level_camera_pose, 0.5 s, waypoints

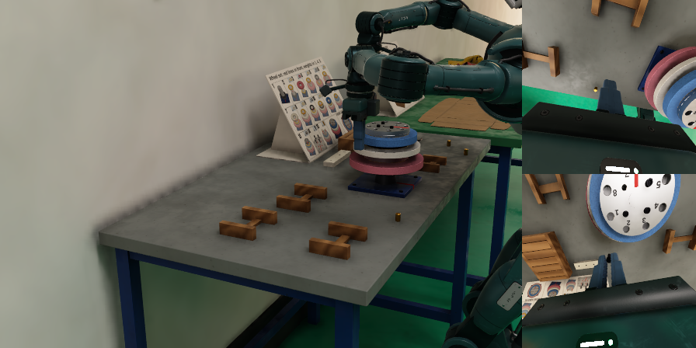R 287 394 1844, -1 100 0, -41 -1 -91, 9. L 228 448 1570, 0 100 -1, 48 1 88, 0. Base. Camera 620, -1 31 95, 100 3 0
R572598711499600500459499409009 L557612643500600499548501588000 B500500500

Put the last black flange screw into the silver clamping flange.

R583599697499600500531500405000 L557612643500600499548501588001
